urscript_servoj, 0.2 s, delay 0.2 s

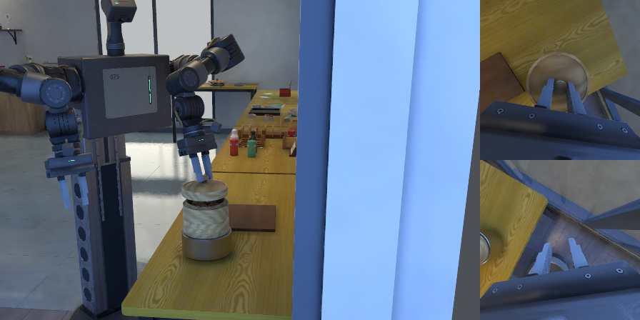R joints 115 61 -122 128 -71 -13 -17, 461 -401 968, 29 -5 -95, -17 -99 0, 34. L joints 107 -8 -112 86 -68 0 3, 558 -44 979, 32 -1 -95, -3 -100 0, 24. Torso joints 744. Camera 1577 -948 1382, -67 70 -25, 72 69 0
servoj([2.0014, 1.0721, -2.1208, 2.2306, -1.2310, -0.2334, -0.2956]) # right
rq_move(177) # right
servoj([1.8674, -0.1446, -1.9483, 1.5064, -1.1858, -0.0083, 0.0532]) # left
rq_move(198) # left
set_torso([0.744])

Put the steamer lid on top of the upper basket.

servoj([2.0012, 1.0708, -2.1206, 2.2302, -1.2311, -0.2330, -0.2946]) # right
servoj([1.8502, -0.1434, -1.9583, 1.5048, -1.1763, -0.0242, 0.0514]) # left
rq_move(255) # left
